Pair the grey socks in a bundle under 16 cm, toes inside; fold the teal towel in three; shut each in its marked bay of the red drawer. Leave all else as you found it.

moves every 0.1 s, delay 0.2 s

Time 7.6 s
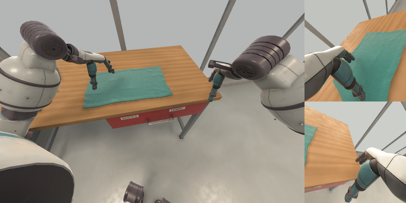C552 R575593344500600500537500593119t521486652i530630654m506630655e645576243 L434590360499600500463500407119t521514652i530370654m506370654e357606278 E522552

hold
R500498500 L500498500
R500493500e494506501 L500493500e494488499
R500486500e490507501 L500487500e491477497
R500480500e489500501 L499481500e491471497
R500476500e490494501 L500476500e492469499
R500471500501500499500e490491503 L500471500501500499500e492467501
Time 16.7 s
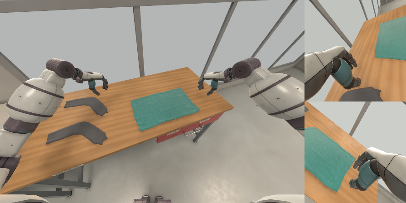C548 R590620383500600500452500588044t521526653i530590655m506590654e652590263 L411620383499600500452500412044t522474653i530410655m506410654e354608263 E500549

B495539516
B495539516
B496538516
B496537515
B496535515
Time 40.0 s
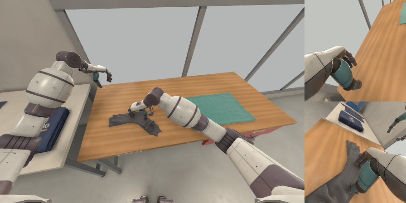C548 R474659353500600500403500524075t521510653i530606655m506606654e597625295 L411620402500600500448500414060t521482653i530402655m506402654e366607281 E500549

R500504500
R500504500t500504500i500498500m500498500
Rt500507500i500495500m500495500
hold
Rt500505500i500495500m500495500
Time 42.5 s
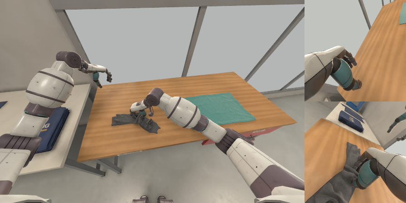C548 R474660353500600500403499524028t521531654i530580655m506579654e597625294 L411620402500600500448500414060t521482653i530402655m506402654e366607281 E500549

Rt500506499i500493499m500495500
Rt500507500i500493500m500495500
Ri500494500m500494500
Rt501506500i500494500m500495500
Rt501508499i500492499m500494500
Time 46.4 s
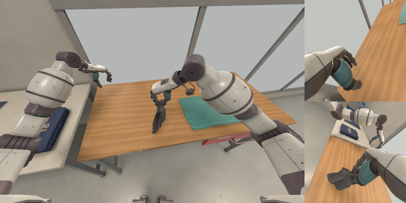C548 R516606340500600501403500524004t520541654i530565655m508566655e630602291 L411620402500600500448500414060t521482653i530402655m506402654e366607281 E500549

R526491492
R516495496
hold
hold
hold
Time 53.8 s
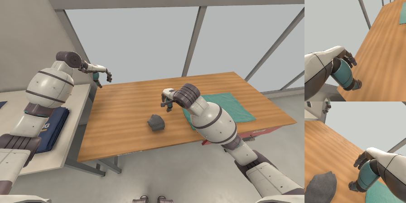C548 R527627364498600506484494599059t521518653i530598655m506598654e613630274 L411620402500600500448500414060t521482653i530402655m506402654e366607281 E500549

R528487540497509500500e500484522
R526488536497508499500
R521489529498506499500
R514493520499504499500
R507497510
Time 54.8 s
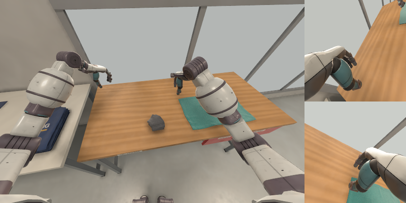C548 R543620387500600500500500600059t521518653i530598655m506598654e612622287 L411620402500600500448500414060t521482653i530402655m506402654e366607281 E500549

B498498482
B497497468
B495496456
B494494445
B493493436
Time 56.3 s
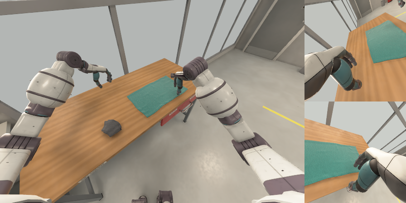C548 R543620387500600500500500600059t521518653i530598655m506598654e613622285 L411620402500600500448500414060t521482653i530402655m506402654e367607283 E500549

B499498486
hold
hold
hold
hold
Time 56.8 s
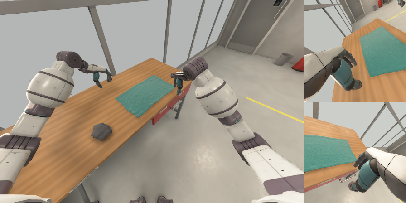C548 R543620387500600500500500600059t521518653i530598655m506598654e612622287 L411620402500600500448500414060t521482653i530402655m506402654e366607281 E500549

hold
R499501500 L502501501
R492503500500502500500 L507503504
R483507501500505500500 L514507508500501500500
R472512502500508500500 L523512513500502500500
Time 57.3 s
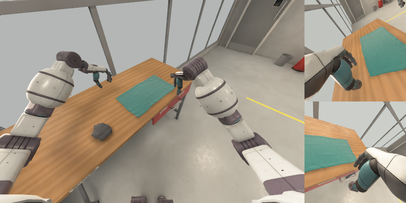C548 R542620387500600500501500600059t521518653i530598655m506598654e611622288 L412620403500600500448500414060t521482653i530402655m506402654e367607282 E500549

R464515502500510500500 L530516518500503500500
R458517502500511499500 L535517521500504500500
R455518502500511499500 L538518522500504500500
R453519502501512500500 L539518522501503500500
R454519501501512500500e457509510 L539519522501503500500
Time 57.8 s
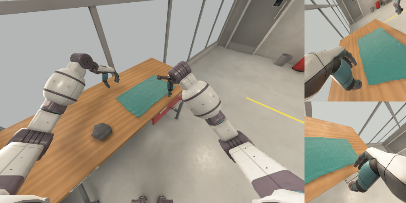C548 R525627387500600499517501599059t521518653i530598655m506598654e593628293 L426628411500600499444499417060t521482653i530402655m506402654e379610292 E500549

R455519501500512499500e457506510 L538519522501503500500
R456519502500512499500e457505508 L538520521501503500500
R459522501501511500500e460506504 L534522519501503500500
R465524500501509500500 L528524516501503500500
R477527500500506500500 L519527510
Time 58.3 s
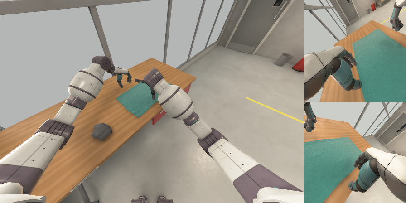C548 R501638388500600499539501592059t521518653i530598655m506598654e571632297 L446638422500600499439500421060t521482653i530402655m506402654e394612302 E500549

R487528500500503500500 L511528506
R495526500 L504526502
R498520500 L501520500
R501511500 L500511500
hold
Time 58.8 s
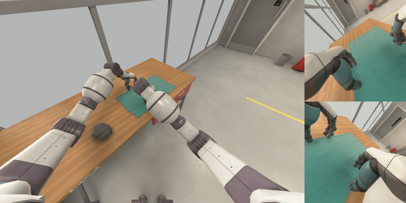C548 R492652388500600500546500589059t521518653i530598655m506598654e564636294 L454653426500600500437500422060t521482653i530402655m506402654e400616303 E500549

R500500500
hold
hold
hold
L499500500
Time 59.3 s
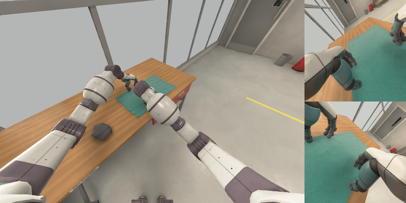C548 R492653388500600500546500589059t521518653i530598655m506598654e564636294 L454654427500600500438500422060t521482653i530402655m506402654e401616303 E500549

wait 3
R500504500 L499503501
R499510500 L498510502
R499515501500501500500 L497515503
R498516502 L497516503
R499513501 L497512503
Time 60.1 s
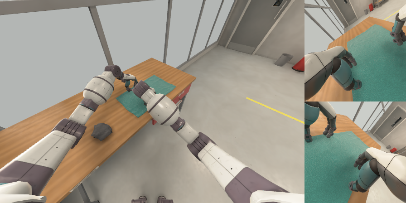C548 R492656388500600500546500589059t521518653i530598655m506598654e563637293 L453657427500600500438500422060t521482653i530402655m506402654e401617303 E500549

R499509500 L498509501
R500505500 L500504500
R500505499 L500504500
L500506500
R500505500 L500506500
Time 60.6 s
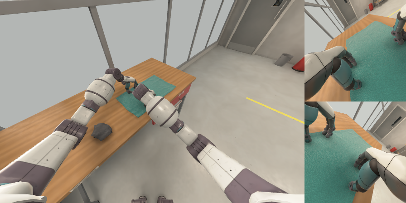C548 R492660389500600500546500589059t521518653i530598655m506598654e563638292 L452661428500600500438500422060t521482653i530402655m506402654e402617303 E500549

Rt500504500i500496500m500497500 Lt500495500i500503500m500503500
Rt500506500i500495500m500496500 Lt500493500i500505500m500505500
hold
Ri500495500m500496500 L499505501i500505500m500505500
Rt500504500i500495500m500496500 Lt501495500i500505500m500505500
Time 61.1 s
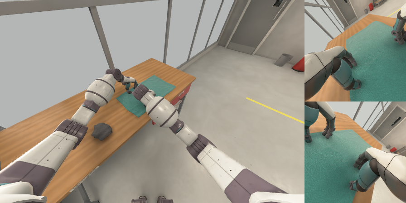C548 R491660389500600501546499589054t521521653i530596655m506596654e563638292 L452661428500600500438500422054t521479653i530405655m506405654e402617303 E500549

Ri500495500m500496500 Li500505500
R500504501t500504500i500495500m500496500 Lt501495500i500505500m500505500
Rt500504500i500495500m500496501 L500504501i500505500m500504500
Rt500504500i500495500m500496501 Lt501495500i500505500m500504500
Rt500504500i500495500m500496500 Lt500494500i500505500m500504500
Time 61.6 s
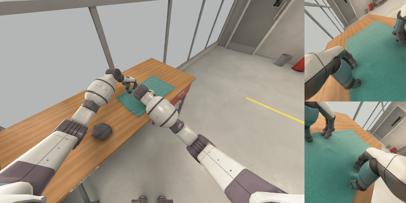C548 R491660389500600501546500589045t521525653i530590655m506590654e563638292 L452661428500600500438500422044t521476653i530412655m506412654e402617303 E500549

Rt500504500i500494500m500495500 Li500505500m500504500
Rt500504500i500494500m500495500 Lt500494500i500506500m500504500
Rt500505500i500494500m500495500 Lt501494500i500506500m500504501
Rt500505500i500494500m500495500 Lt501493500i500506500m500504501
Rt500505500i500494500m500495500 L499505501t501493500i500506500m500505500
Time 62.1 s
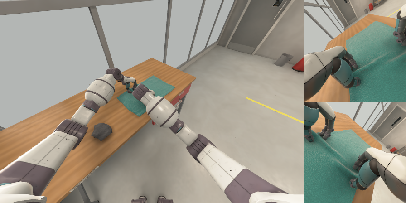C548 R491660389500600501546499589035t521529653i530584655m506584654e563638292 L452661428500600500438500422033t521471654i530418655m506417654e402617303 E500549

Rt500505500i500493500m500495500 Lt500493500i500506500m500506500
Rt500505500i500493500m500495500 Lt500493500i500507500m500506500
R501505500t500505500i500493499m500495500 Lt500493499i500507499m500505500
Rt500506500i500492499m500495500 Lt500492499i500507499m500506499
Rt500506500i500493499m500495500 Lt500493499i500507499m500505499
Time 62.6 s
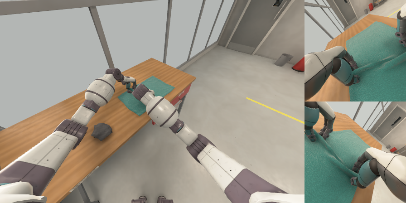C548 R492660389500600501546500589020t521535654i530575655m506576654e563638292 L452661428500600500438500422015t521462654i530428655m506426655e402617303 E500549

Rt500506500i500494500m500495500 Lm500505500
R500505500t500506500i500494500m500495500 Lt500495500i500505500m500504501
Rt500507500i500494500m500495500 Lt500495500i500505500m500504501
Rt500507499i500493499m500495500 L499506500t500494500i500506500m500505500
Rt500508499i500493499m500495500 L499506500t500498499i500506499m500506500
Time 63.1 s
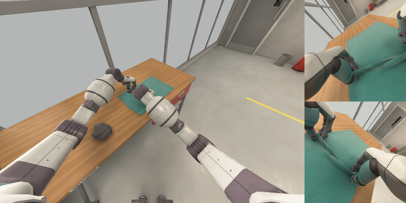C548 R491660389500600501546500589005t521542654i530568656m506569655e563638292 L452661428500600500438500422005t521458654i530434655m506433655e402617303 E500549

Rt500503499i500497499m500495500 Li500502499m500506499
Rm500494500 Lt501488497i499508497m500503498
Rt500506499i500496499m500499499 Lt503473492i498516494m500505496
Rt502519495i499487496m500495497 Lt505460485i498524489m501509494
Rt504532488i498478491m501491495 Lt506458482i499527487m501511494
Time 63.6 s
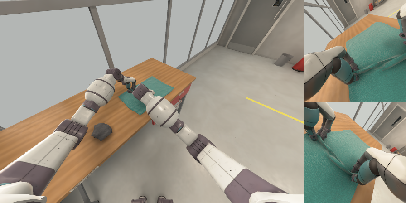C548 R491660389500600501546500589003t521542654i530566656m506565655e563638292 L452661428500600500438500422002t520458654i530436655m506436654e402617303 E500549

Rt505542481i498471486m501487493 L499505501i499527487m501512494
Ri496473487m501487493 L499505501
Ri492477489
Ri496474488
Ri498473487
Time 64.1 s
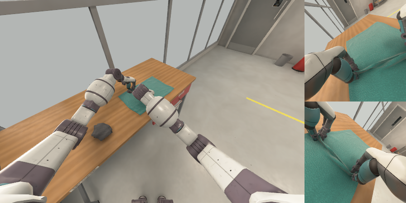C548 R491660389500600500546500589000t519545654i530564655m505565654e563638292 L452661428500600500438500422000t521456654i530436655m507436654e402617303 E500549

hold
Ri498473487m502487494
R502500500 L499501501
R501492500 L500492500
R500483501 L500482500
R499474501 L500472499
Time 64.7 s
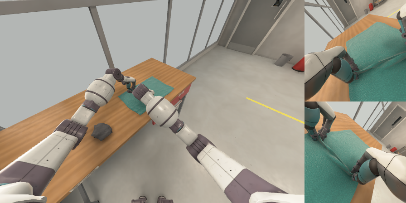C548 R491658389500600500546500589000t519545654i530563655m507565655e563638291 L452659427500600500438500422000t521456654i530436655m507436654e402617302 E500549

R499473500 L501472498
R498478500 L502477498
R499486501 L501486499499501500500
R499494501 L500494500
L500500500
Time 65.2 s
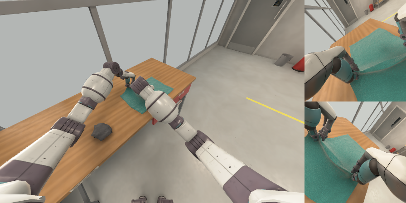C548 R491647390500600500546500589000t519545654i530563655m507565655e561635296 L453647427500600500437500422000t521456654i530436655m507436654e400614305 E500549

hold
hold
hold
hold
R500502500 L501502500
